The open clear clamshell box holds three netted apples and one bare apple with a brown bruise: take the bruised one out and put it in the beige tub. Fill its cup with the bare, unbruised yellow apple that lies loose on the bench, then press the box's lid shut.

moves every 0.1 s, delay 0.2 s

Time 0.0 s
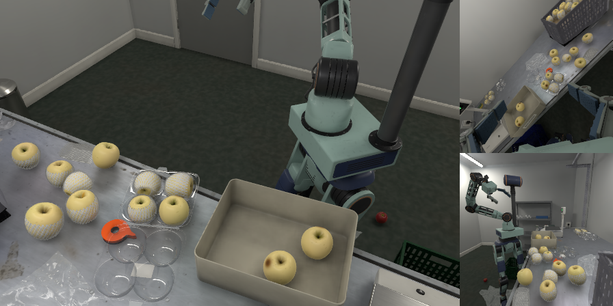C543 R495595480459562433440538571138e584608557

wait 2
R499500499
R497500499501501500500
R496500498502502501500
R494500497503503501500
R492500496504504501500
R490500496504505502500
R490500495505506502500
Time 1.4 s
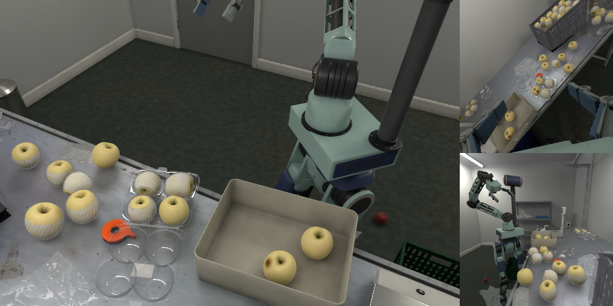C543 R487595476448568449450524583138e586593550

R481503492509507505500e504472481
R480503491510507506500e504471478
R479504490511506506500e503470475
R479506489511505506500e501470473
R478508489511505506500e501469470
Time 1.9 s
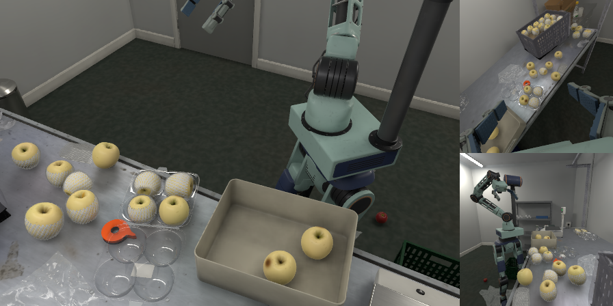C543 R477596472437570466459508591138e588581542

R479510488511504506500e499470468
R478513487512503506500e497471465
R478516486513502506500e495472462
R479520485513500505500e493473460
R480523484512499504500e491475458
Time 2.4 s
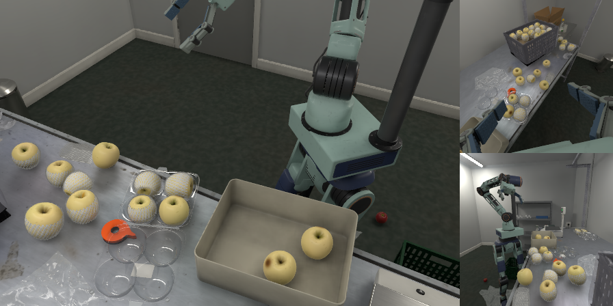C543 R464602465428568489468481593138e586561520

R481529485512498503500e488476455
R483534484513496502500e485479454
R486539485512495501500e483482454
R488545486511494499500e480486452
R492551487511493497500
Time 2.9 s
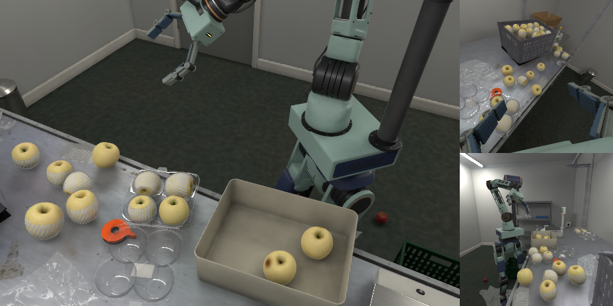C543 R454618457424565502466458584138e579548496

R497556489511493494500
R501556492511494493500
R504549494511496493500
R505537494510498493500
R505527494508499494500e481503479
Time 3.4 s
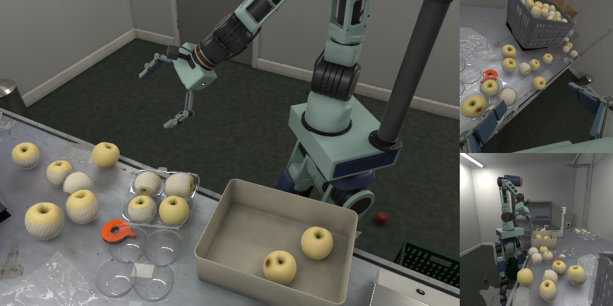C543 R451646451430571508453445569138e565545470

R506525495506500494500e480503487
R507529496506500493500e476504490
R508531493505500492500e475506492
R508528492503500493500e476506496
R510527492502500493500e476506499
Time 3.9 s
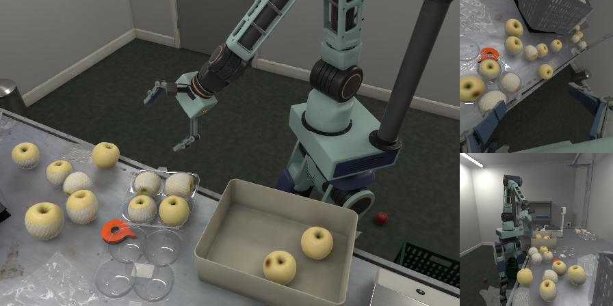C543 R454662448439577517445443561138e554547462

R511527492501500493500e476506502
R511525490499500493500e477506506
R511522489498500492500e477507510
R511519489497500493500e479507512
R511517488497500493500e480507515
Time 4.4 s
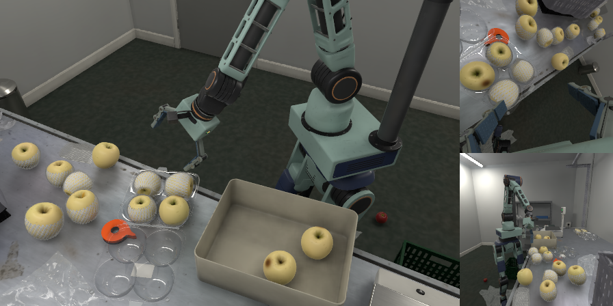C543 R459675444448583519439448560138e543550462

R511513487496501494500e482507517
R509509487495501495500e484507519
R508505487494501496500e486506520
R507502487494501496500e487506522
R505499487494501496500e490507522
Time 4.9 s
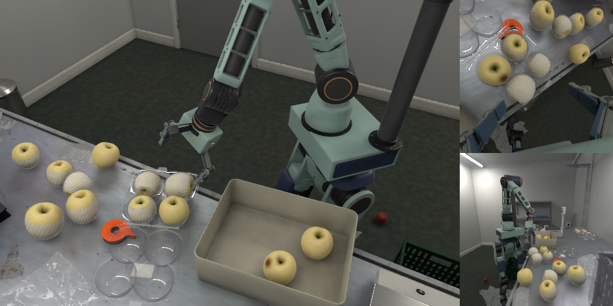C543 R465683437459590514434460564138e531555472

R504496488494501497500e492507522
R503494488493501498500e494506522
R502493489493501498500e494506523
R502492488493501498500e495507522
R502492488492501499500e495507522
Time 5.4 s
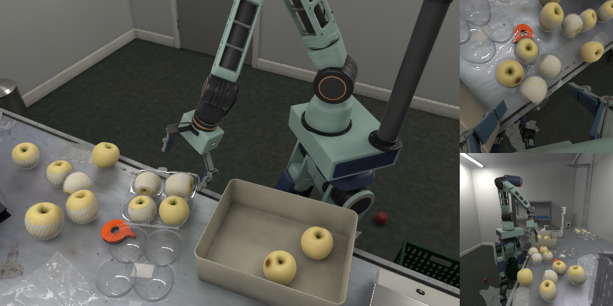C543 R468681430464593504434472569138e527558484

R503493487491501499500e495508523
R503494486490501498500e494510522
R503494485490502498500e494511522
R503494486490502498500e495511520
R503494488491501499500e496510518
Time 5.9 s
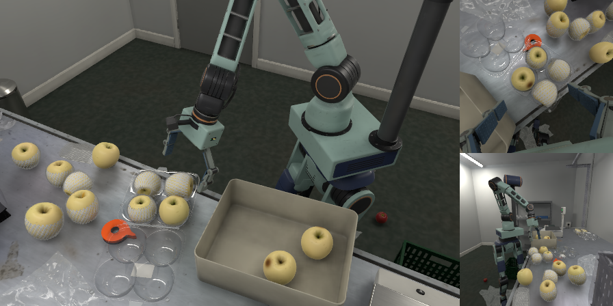C543 R469677423467594489435486574138e524563496

R502494490492501499500e497509516
R501495491493501499500e497508513
R501496493495500499500e498506510
R501497496497500500500e499504507
R500498497498500500500
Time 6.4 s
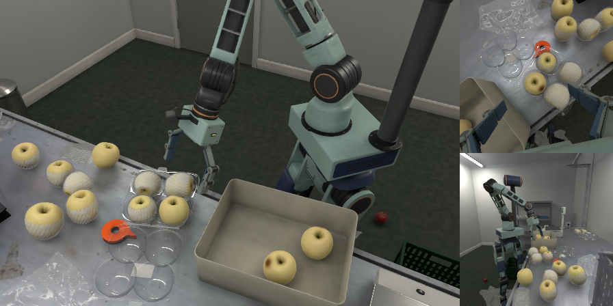C543 R470674417468592476437498577138e523567504

R500499499
hold
R500500500
hold
R500501500500500500491
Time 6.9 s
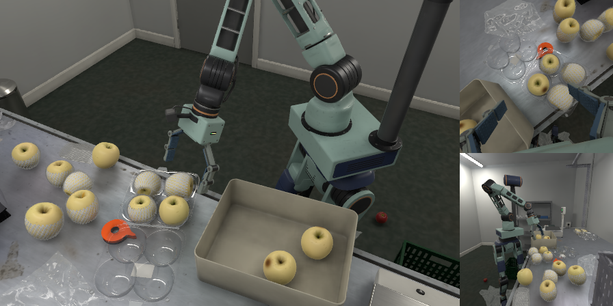C543 R471673416469591474436500577138e522568505

R498505499500501500500
R496511498500501500475
R494518497
R493523497500501500477
R492526496
R491527495
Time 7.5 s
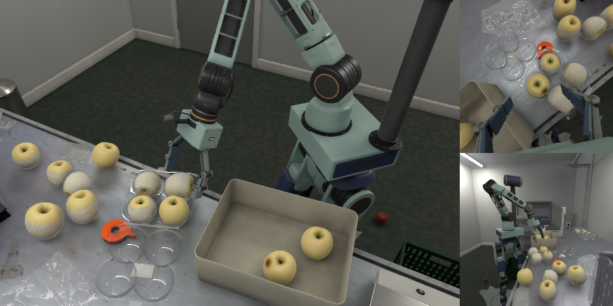C543 R469679415468591475437500578110e518570501

R492525495
R493522495
R494518495e485514495
R495515496e487512497
R497509498
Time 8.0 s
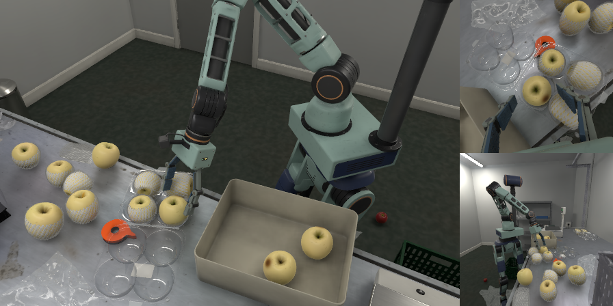C543 R464693412468591475438500578098e508576496

R499502499
hold
R500499501500500500475
R500500500
hold
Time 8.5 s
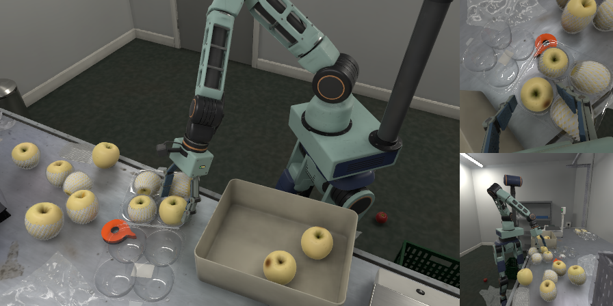C543 R463696412468591475438500578098e506578495

hold
hold
hold
hold
hold
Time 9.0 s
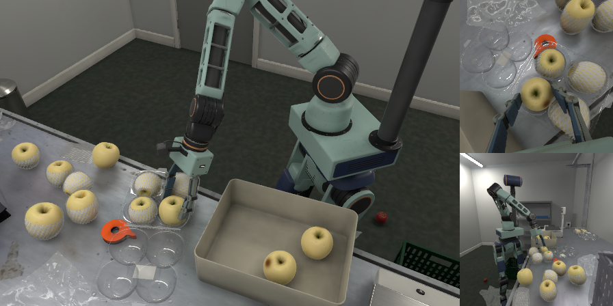C543 R463695412468591475438499578074e506578495

R500490499
R500477499
R501462500
R503453499e523484513
R509452497e523485512
R509470497
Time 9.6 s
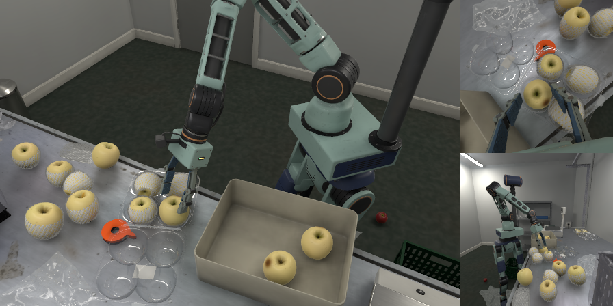C543 R463683412468591475438500578073e514571498

R505490498
hold
hold
hold
R500510503501500499509
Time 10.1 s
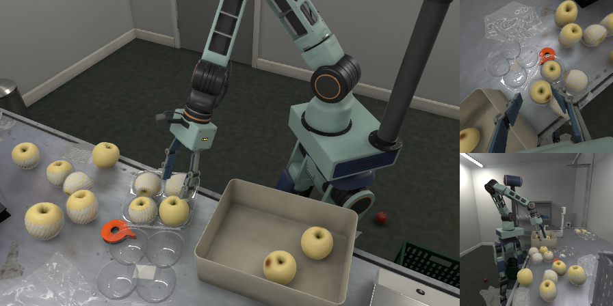C543 R466673410468591475438500578073e518569500

R500522506502500498518
R498533506502499497500
R496538504502499497500
R494535500
R494528496
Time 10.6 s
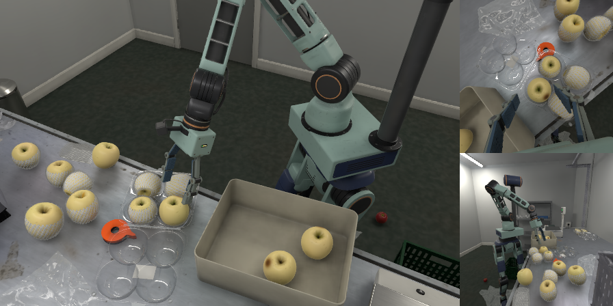C543 R465683413472593477437500578091e511574498

R494521495
R495516496e489511495
R498508498
R499502499
hold
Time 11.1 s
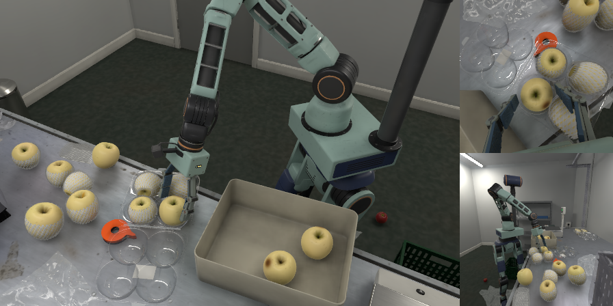C543 R462696411472593478437500578091e505579494

hold
hold
R500500500500500500495
R499499500500500500490
R500499500499500500490
R500500500499500500488
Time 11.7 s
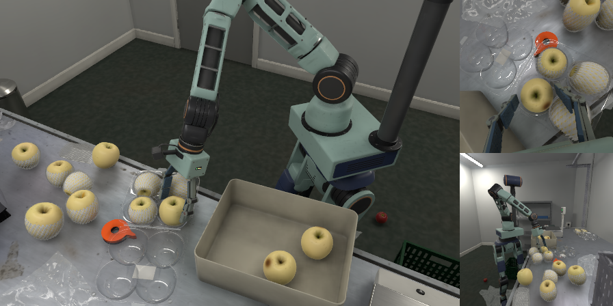C543 R462695411472593478437499578082e505579493

hold
hold
hold
hold
hold
R500489500
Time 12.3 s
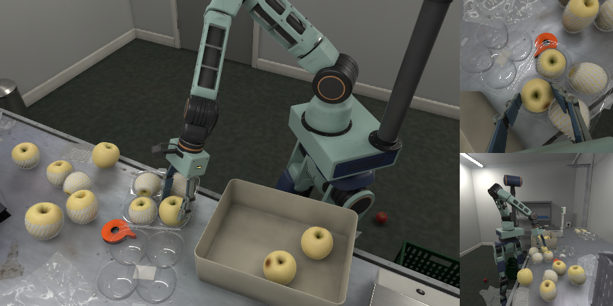C543 R462695411471593478437499578074e505579493

R500476500
R500460500
R503451499e520484511
R510450496500501500500e522482508
R519455493500503500500e524479501
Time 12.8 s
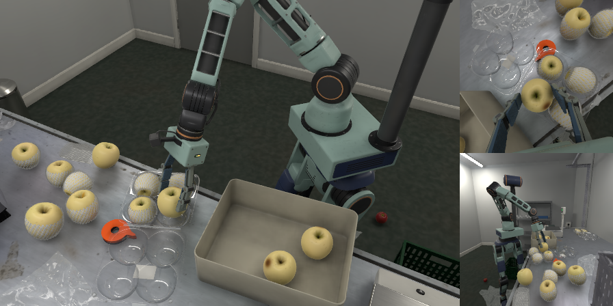C543 R463680411472593477437500578074e512573497

R528466489500509500500
R534478487500515500500
R541489483500518499500
R546496482500518499500
R549499481500518499500
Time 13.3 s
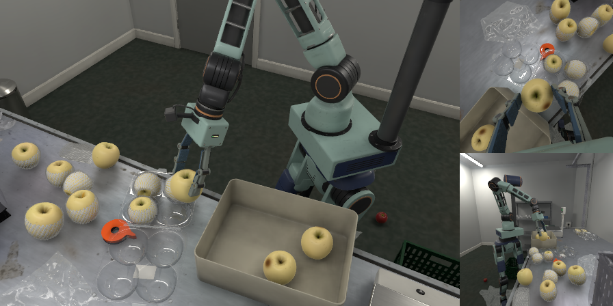C543 R478664405468593483454500589074e527559490

R548502482500518499500
R542508484500518499500
R536516486500517499500
R528528489500511499500
R522540492e476513472
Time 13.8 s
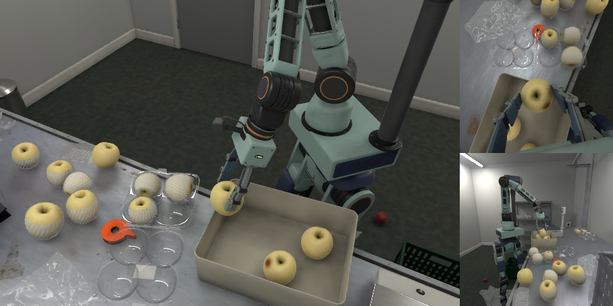C543 R502668396465594496486500599074e538551469

R514545495499501499500e470517474
R506542497
R502532499
R500521500
R501515501
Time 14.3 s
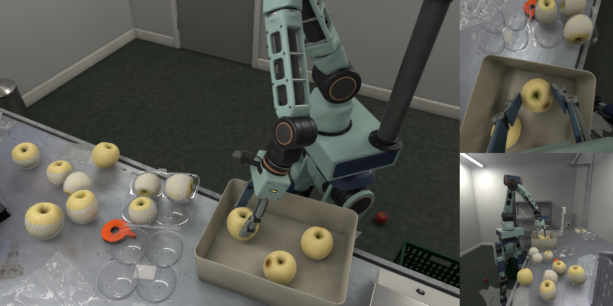C543 R508689393466594497491500600074e526559455

R501513501500500500522
R501508500
R500503500
hold
hold
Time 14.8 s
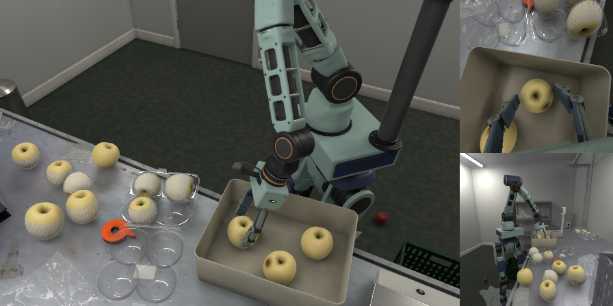C543 R508695393466594497491500600096e522562452

hold
R500488500
R499475501
R494464505e522482526
R487459510e527481532
R476466519500500501500e526483532
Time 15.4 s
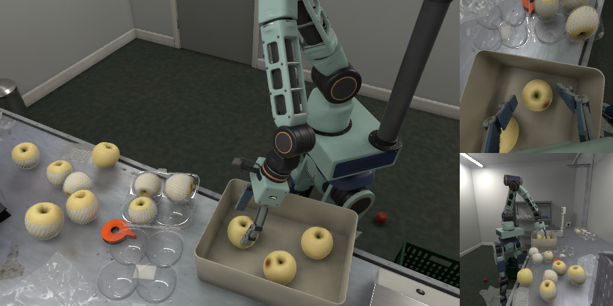C543 R508688394466594496490500600096e528557458

R466478526500501502500e520489527
R459491530
R457498532500501502503
R458501532500501502500
R457501534501501503500
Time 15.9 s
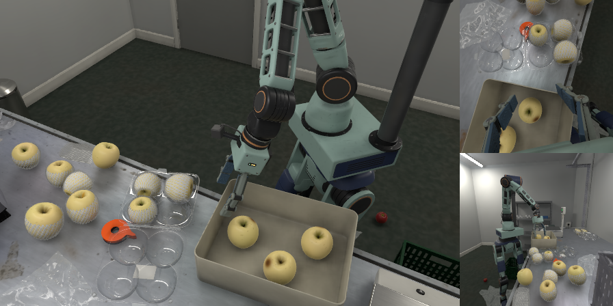C543 R492675406464593496491501600096e537552472

R457501533500501503500
R459501532500501502500
R458501533500502502500e489507519
R458501533500502503500e487509520
R458501533e488510519
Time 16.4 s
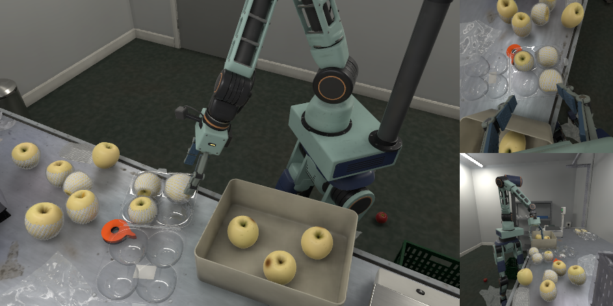C543 R469676424461592497493500600099e533555482

R458501532500501502503e488510518
R458501532500501503500e487512518
R458501533500501503500
R458501533500501503500
R458501532
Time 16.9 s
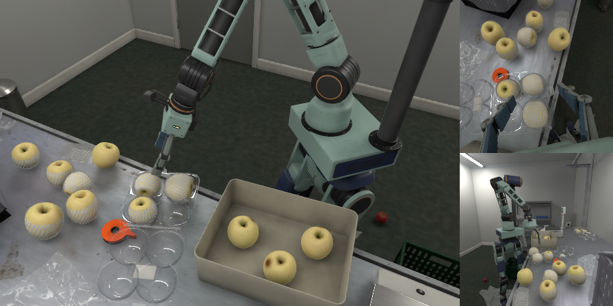C543 R446677441458591497495500600102e525561493

R458501532500501502500
R458501533500501503500
R460501532501502503500
R464501528501501503503
R472501521500501502500
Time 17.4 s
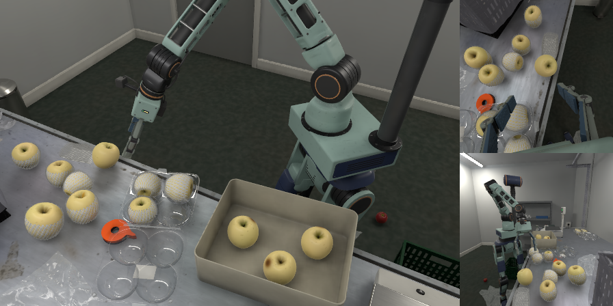C543 R424678459454589498497501600102e517571503

R480500515
R490499507
hold
R500500500
hold
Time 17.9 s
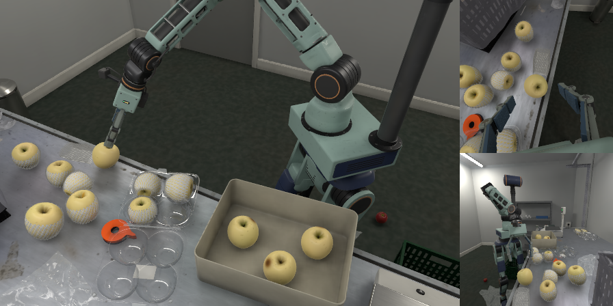C543 R412678468453588499498501600105e514576506

hold
hold
hold
hold
R497508498500500500496
R492517498500500500493
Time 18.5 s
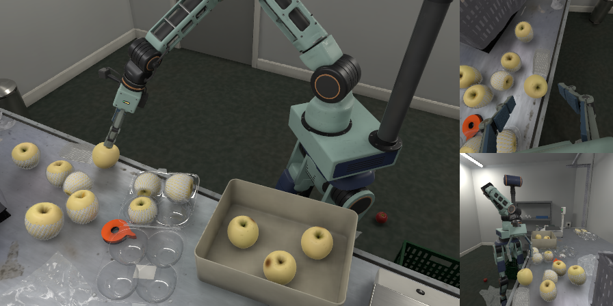C543 R412678468453588499498500600105e514576506

R488527498e483519500
R485530499
R487527498
R489521499
R492516500
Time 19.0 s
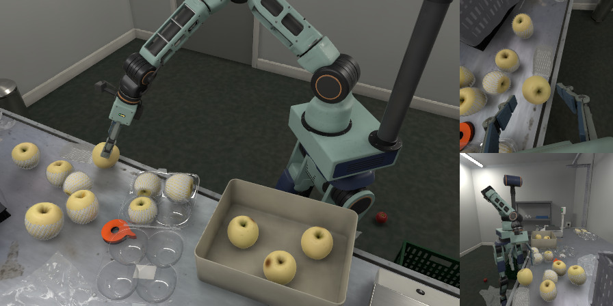C543 R406691467453588499498500600098e505585505

R493512500
R496507500
hold
hold
R500499500500499500475
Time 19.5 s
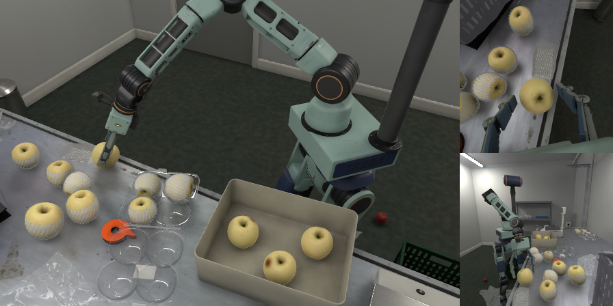C543 R403697467453588499498500600098e502589504

hold
R500500500500500500500
R500500500
hold
hold
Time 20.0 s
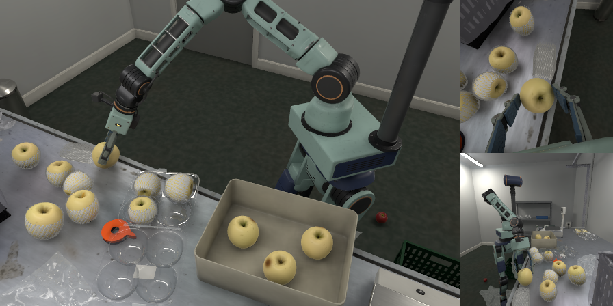C543 R403696467453588498497500600077e502589504

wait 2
R500488500
R500474500
R502457498
R506451494
R515452484500496500500
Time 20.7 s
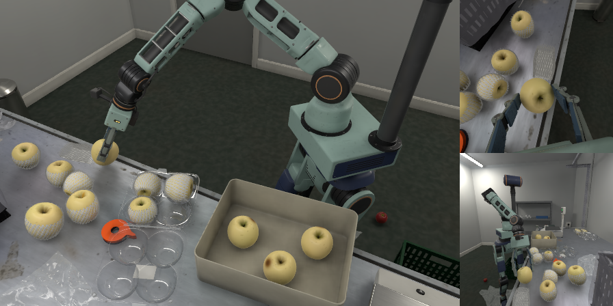C543 R404689467453588499497500600077e505585505

R526462474500491499500
R534477468501488499500
R538490463501487499500
R540497461500487498500e511488499
R540499460500487498500e509491499
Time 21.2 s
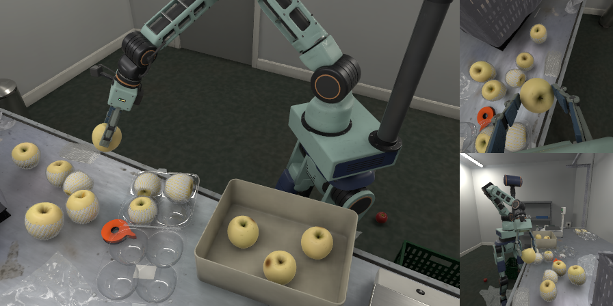C543 R416670455454589493484499599077e516573504

R540500461500487498500
R541501460501487498500
R541500461501487498500
R542500460500486498500
R540499461500487498500
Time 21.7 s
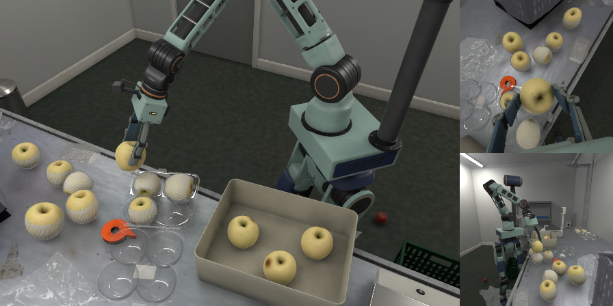C543 R435670436459590485463499593077e520568502

R539501462500488498500
R537507464500488498500
R532514470500489499500
R520519481500493499500
R509520492
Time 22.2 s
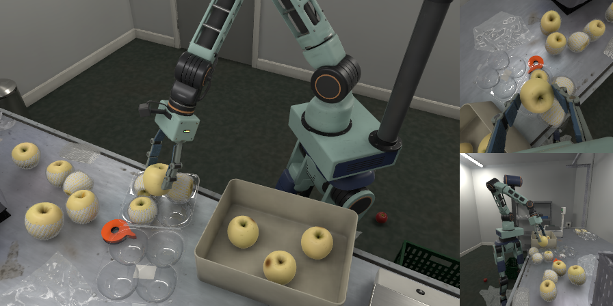C543 R459672413467591476440500580077e521565495

R502512498
hold
hold
R500499500
R500501500
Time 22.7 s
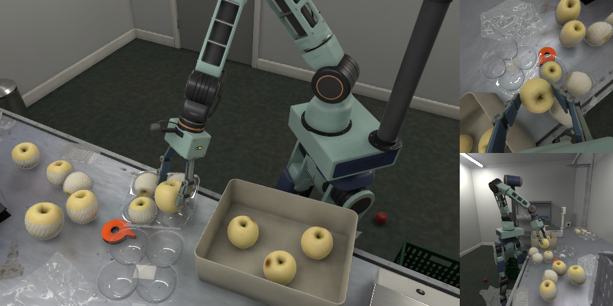C543 R462679410469591475437500578077e518566492

R501509500
R501518500e490507497
R501522500e489508495
R501521500500499500500e490506493
R501518500
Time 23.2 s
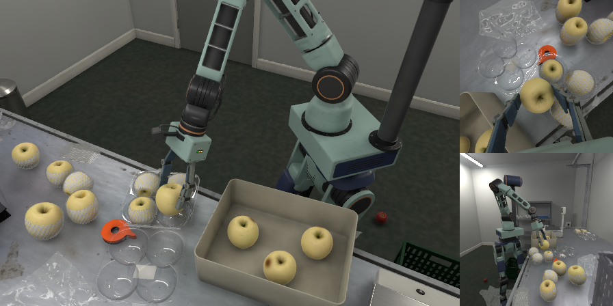C543 R463684410468591475437500578077e515568490

R500516501
R501514500
R501512500500500500519
R501507500
hold
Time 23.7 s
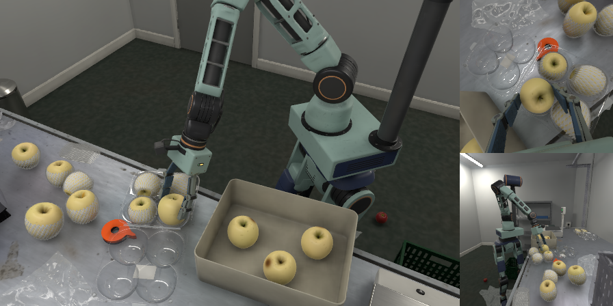C543 R463694410469591474437500577077e510571487

hold
hold
hold
R500490500
R499479498500501500500
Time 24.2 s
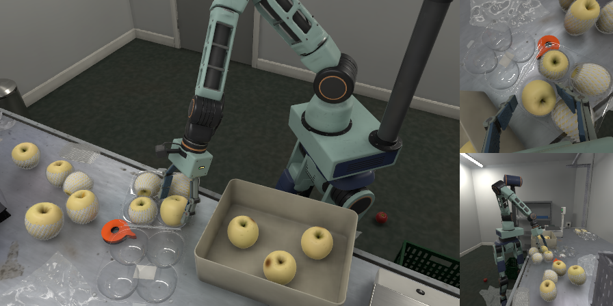C543 R463695410469591474437500577096e510571486

R498473490501503502500
R498475480502506503500
R497485467504509505500
R496496460506512507500
R495502456507514508500
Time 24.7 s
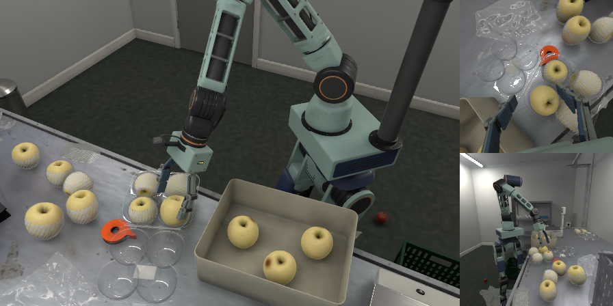C543 R462684402463591480444495582096e514566479

R495504456506515508500
R496504455506514508500e486525441
R496505455506514508500e489530441
R495505454506514509500e495534438
R495505454506514509500
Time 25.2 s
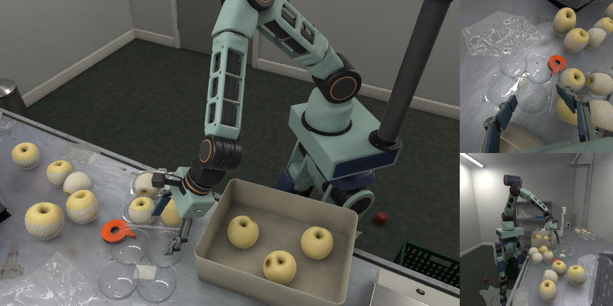C543 R459686378448586503469478592096e508576447

R496505455506514509500
R496505456506513508500
R496505457506513508500
R496504461506512508500
R497503470504508506500
